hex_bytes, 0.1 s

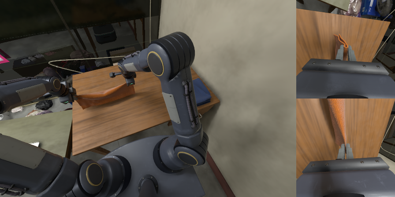R -129 569 497, -12 94 32, -33 -34 88, 4. L -456 569 373, -12 94 32, -33 -34 88, 13. Base. Head -17 57. Camera 1505, 0 84 54, 100 0 0

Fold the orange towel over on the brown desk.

8048007F8800800800FFF800800800800800800EFD800800800800800
